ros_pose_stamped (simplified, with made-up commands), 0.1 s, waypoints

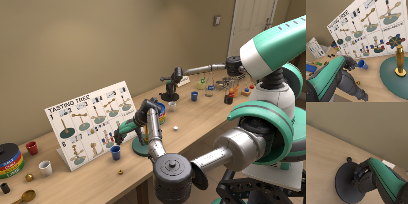R 681 -368 823, -1 0 -100, 78 -62 -1, 16, tips 16 32 124, 21 63 125, 4 63 125, -12 58 122, -27 60 109. L 521 259 929, 1 0 -100, -96 -29 0, 84, tips 15 9 124, 21 -89 125, 4 -89 125, -12 -90 122, -27 -86 110. Base. Camera 16 806 1556, 49 -71 -51, -83 -56 -3
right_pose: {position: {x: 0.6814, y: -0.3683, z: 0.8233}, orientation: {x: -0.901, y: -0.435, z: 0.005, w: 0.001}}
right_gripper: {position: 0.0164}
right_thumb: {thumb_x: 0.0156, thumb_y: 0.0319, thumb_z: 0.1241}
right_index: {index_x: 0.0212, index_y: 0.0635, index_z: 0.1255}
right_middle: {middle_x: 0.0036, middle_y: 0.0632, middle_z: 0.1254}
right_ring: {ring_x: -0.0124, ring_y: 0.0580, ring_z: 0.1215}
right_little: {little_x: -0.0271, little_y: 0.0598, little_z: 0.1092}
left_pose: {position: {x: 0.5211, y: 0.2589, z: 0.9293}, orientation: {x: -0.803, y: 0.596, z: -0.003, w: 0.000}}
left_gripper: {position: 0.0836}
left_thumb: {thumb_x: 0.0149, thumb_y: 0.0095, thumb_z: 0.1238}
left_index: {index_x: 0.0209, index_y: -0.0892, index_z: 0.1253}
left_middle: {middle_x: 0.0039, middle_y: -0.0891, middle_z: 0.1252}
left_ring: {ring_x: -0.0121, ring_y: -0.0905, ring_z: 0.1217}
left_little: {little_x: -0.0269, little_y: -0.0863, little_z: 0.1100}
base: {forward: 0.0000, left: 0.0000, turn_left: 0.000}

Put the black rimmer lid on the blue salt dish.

right_pose: {position: {x: 0.6817, y: -0.3684, z: 0.8428}, orientation: {x: -0.902, y: -0.431, z: 0.003, w: -0.002}}
right_gripper: {position: 0.0020}
right_thumb: {thumb_x: 0.0155, thumb_y: 0.0405, thumb_z: 0.1224}
right_index: {index_x: 0.0202, index_y: 0.0565, index_z: 0.1234}
right_middle: {middle_x: 0.0042, middle_y: 0.0595, middle_z: 0.1243}
right_ring: {ring_x: -0.0124, ring_y: 0.0574, ring_z: 0.1216}
right_little: {little_x: -0.0271, little_y: 0.0593, little_z: 0.1092}
left_pose: {position: {x: 0.5211, y: 0.2589, z: 0.9294}, orientation: {x: -0.808, y: 0.590, z: -0.003, w: -0.002}}
left_gripper: {position: 0.0554}
left_thumb: {thumb_x: 0.0149, thumb_y: -0.0057, thumb_z: 0.1244}
left_index: {index_x: 0.0209, index_y: -0.0732, index_z: 0.1254}
left_middle: {middle_x: 0.0039, middle_y: -0.0733, middle_z: 0.1253}
left_ring: {ring_x: -0.0121, ring_y: -0.0745, ring_z: 0.1217}
left_little: {little_x: -0.0274, little_y: -0.0762, little_z: 0.1092}
base: {forward: -0.0003, left: 0.0009, turn_left: 0.001}
